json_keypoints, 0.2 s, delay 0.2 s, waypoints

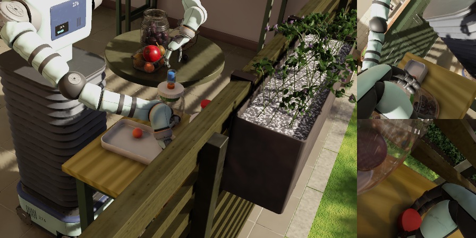R 659 -142 13, 0 0 -100, 88 -47 0, 36, tips 13 12 105, 18 60 106, 3 61 106. L 433 216 205, 0 0 -100, 23 97 0, 50, tips 12 -8 105, 18 -70 105, 4 -71 106. Base. Camera 1127 -1040 939, -37 73 -58, 86 50 8
{"right": {"points": [659.5, -141.2, 133.5, 634.7, -128.5, 13.5, 683.8, -154.7, 13.5], "thumb": [12.8, 12.1, 104.8], "index": [17.6, 60.3, 105.6], "middle": [3.2, 60.5, 105.6]}, "left": {"points": [433.2, 217.0, 325.1, 440.9, 250.5, 205.0, 424.9, 182.5, 205.3], "thumb": [12.5, -8.1, 104.6], "index": [17.9, -70.5, 105.5], "middle": [3.8, -70.7, 105.5]}, "base": [0.0, 0.0, 0.000]}

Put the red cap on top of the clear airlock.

{"right": {"points": [636.6, -105.7, 231.1, 617.6, -99.7, 111.2, 654.3, -111.3, 111.0], "thumb": [13.8, 33.1, 100.8], "index": [17.1, 45.9, 102.5], "middle": [4.0, 51.4, 103.2]}, "left": {"points": [433.3, 217.1, 325.1, 441.0, 250.7, 204.9, 425.0, 182.7, 205.2], "thumb": [12.2, -8.0, 104.5], "index": [17.8, -69.7, 105.7], "middle": [2.9, -70.3, 105.6]}}
